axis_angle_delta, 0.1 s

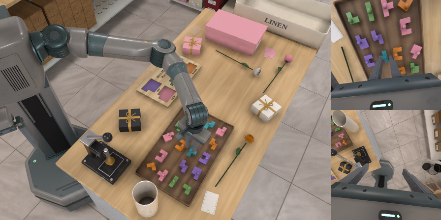R 520 1 402, 0 0 -100, 0 -100 0, 128. L 592 597 50, 0 1 -100, -91 -42 0, 24. Base. Camera 1048 244 1142, -51 25 -82, 45 89 0

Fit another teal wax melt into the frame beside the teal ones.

right position: 0.0 0.0 0.0; rotation: 0.69 -0.69 0.22 0.1
left position: 0.1 0.0 -1.4; gripper: 2.2
base: 0.0 0.0 0.0
